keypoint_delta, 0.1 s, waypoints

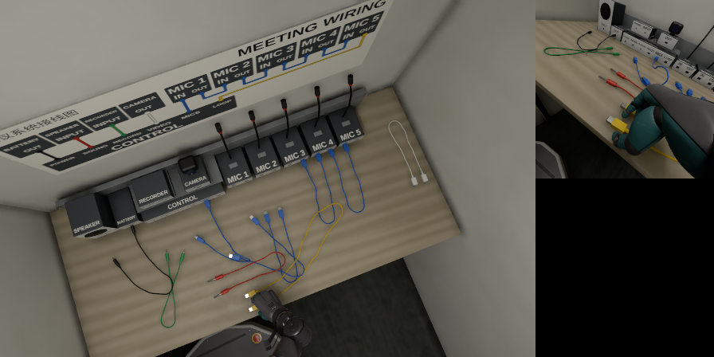R -41 1381 -197, -27 94 -20, -55 3 84, 14, tips 15 25 122, 15 70 123, 6 37 87, -9 31 78, -18 32 70. Base. Camera 1404, 0 98 18, 100 0 0

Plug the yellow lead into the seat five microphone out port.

R500507500496501504501500497t500500500i500500500m500499500r500500500l500500500 B499501500
